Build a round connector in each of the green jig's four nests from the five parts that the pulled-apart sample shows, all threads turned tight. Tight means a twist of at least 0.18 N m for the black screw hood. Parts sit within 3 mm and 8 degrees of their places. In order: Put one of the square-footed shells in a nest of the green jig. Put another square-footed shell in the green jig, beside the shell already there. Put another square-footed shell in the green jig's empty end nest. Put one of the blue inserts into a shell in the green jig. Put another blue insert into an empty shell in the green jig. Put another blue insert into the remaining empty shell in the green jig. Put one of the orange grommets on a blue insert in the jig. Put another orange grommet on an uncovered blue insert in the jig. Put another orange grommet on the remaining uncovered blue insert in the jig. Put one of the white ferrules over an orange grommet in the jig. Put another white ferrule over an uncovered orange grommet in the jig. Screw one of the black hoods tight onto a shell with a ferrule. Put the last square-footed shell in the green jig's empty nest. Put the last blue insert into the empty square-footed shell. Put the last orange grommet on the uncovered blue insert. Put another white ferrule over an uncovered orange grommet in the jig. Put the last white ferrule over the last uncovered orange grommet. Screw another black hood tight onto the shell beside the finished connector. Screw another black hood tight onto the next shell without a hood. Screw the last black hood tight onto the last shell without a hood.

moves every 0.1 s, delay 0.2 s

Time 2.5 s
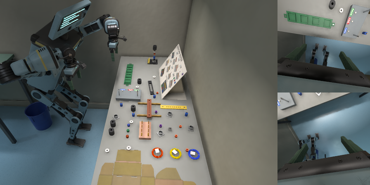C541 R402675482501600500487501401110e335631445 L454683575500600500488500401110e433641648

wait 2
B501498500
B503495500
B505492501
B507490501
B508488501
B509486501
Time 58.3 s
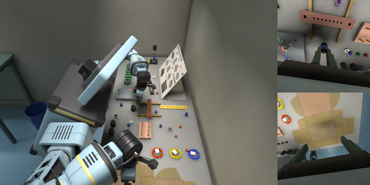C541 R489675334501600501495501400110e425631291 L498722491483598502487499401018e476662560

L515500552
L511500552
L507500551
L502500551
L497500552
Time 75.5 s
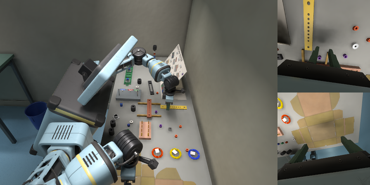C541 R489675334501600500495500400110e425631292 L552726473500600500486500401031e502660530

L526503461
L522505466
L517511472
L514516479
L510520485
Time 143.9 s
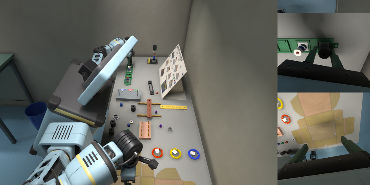C541 R489675334501600501495501400110e425631292 L479733630500600500518500598044e426678574

L500500500500501500500e501504500
L500500500500536500500
L501500499500553500497
L501500498500556500500
L501501498500557500500
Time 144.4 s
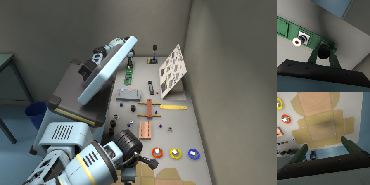C541 R489675334501600501495501400110e425631292 L478733630500600500493500600033e426678574

L501501498499557501500
L501501498499557501500e502501500
L501501498499557500500
L500501498499557500500
L500501497499557500500
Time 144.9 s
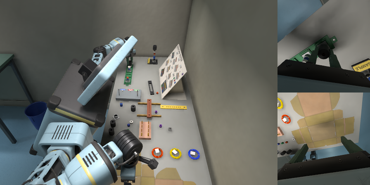C541 R489675334501600501495501400110e425631292 L478733630499600501582500557033e426677574

L500501497499557501500e500501500
L500501497498557501500
L500501497498557501500
L500501497498557501500e501502499
L500501497499557501500
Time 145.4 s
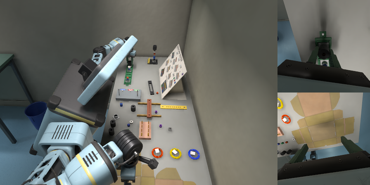C541 R489675334501600501495501400110e425630292 L478733630500600501591501458033e425677574

L499501497499557501500
L499501498498557501500
L499501498498557501500
L499501498499557501500e500500500
L499501498499556501500
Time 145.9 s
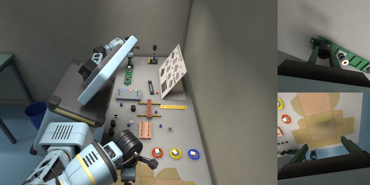C541 R489675334501600501495501400110e425631292 L479733630500600501509501400033e425677574

L499501498499556501500
L499501498499557501500e501502500
L499501498499557501500
L499501499499557501500
L499501499500557501500
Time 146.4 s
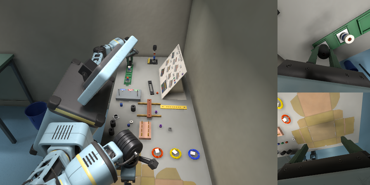C541 R489675334501600501495501400110e425631292 L479733630500600501419501441033e425677574

L500501499500556501500
L500501499499550501500e501501499
L500501499499542501500
L500501499500525500500
L500501499500509500500
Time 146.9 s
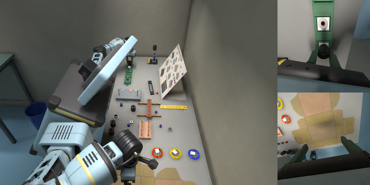C541 R489675334501600501495501400110e425631292 L478733630500600500407500537033e425676574

hold
hold
L500501499499477500510
L500501499499454500500
L500500499500445500500e502502501
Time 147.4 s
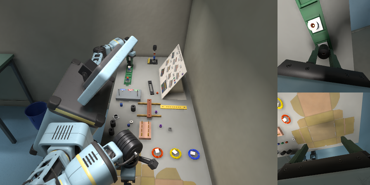C541 R489675334501600501495501400110e425631292 L478733630500600500415500553033e425676574

L501500500500445500500
L500500500500445500500
L500500500500444500500
L500500500500444500500e500502499
L500500500500444500500
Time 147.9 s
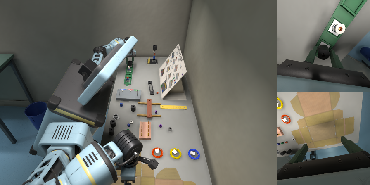C541 R489675334501600501495501400110e425631292 L478733630500600500406500465043e426676574

L500500500500445499500
L500500500500445500500
L500500500500445500500e500503499
L500500500500444500500
L500500500500444500500
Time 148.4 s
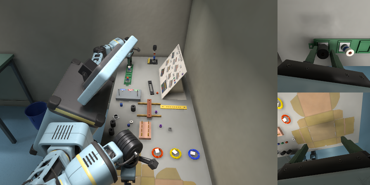C541 R489675334501600501495501400110e425631292 L478733630500600500482500402043e426676574

L500500500500445500500
L500500500500445499500
L500500500500444499500e498503499
L500500500500444500500
L500500500500445500500
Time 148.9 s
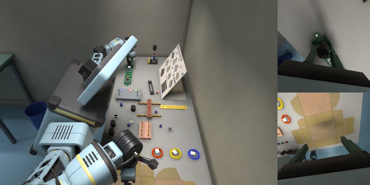C541 R489675334501600501495501400110e425631292 L478733630500600500576500435043e426677574

L500500500500445500500
L500500500500444500500e500503499
L500500500500445500500
L500500500500445499500
L500500500500444499500
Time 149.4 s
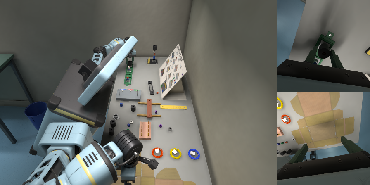C541 R489675334501600501495501400110e425631292 L478733630500600500595500532043e426677574

L500500500500444500500
L500500500500444500500e500502499
L500500500500446500500
L500500500500451500500
L500500500501463500488
